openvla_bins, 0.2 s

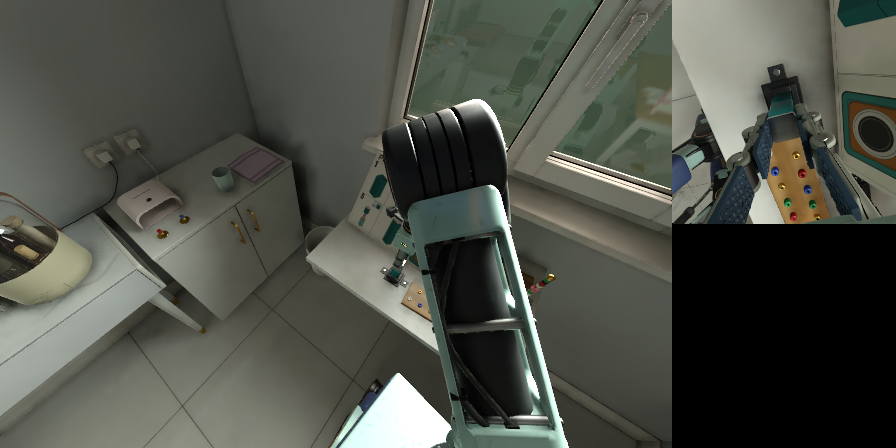R 204 118 786, -1 62 79, 60 -62 50, 26. Base. Camera 797, 0 -62 -78

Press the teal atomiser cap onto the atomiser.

128 124 124 128 128 128 0 128 128 128
